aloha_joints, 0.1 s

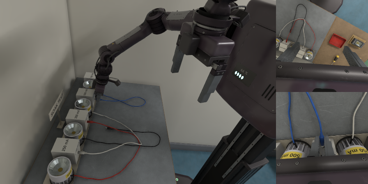R joints 46 70 -82 68 -45 -4 107, 431 -541 51, 14 -5 -99, 35 94 0, 10. L joints 154 8 -107 116 -49 53 -152, 305 -48 502, 0 0 -100, 0 100 0, 110. Torso joints 886. Base. Camera 564 217 719, -35 -71 -61, -93 35 13
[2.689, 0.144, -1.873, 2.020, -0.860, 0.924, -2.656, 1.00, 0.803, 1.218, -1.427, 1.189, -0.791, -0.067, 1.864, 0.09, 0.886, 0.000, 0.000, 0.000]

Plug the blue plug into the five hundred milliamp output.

[2.688, 0.141, -1.875, 2.017, -0.860, 0.924, -2.657, 1.00, 0.866, 1.181, -1.494, 1.128, -0.791, -0.036, 1.862, 0.00, 0.886, 0.000, 0.000, 0.000]
